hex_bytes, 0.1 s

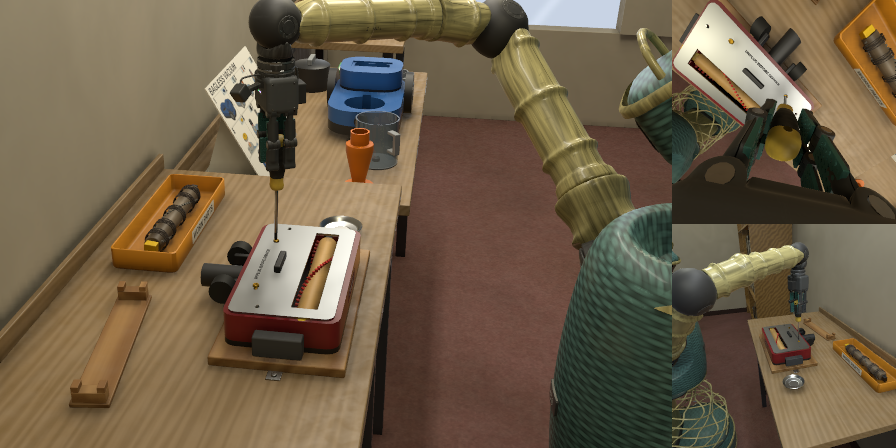R -94 538 1353, 0 100 -1, -36 1 93, 31. Camera 744, 1 44 90, 100 -2 0

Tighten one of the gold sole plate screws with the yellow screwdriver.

80F7F38017EA804A93CEF
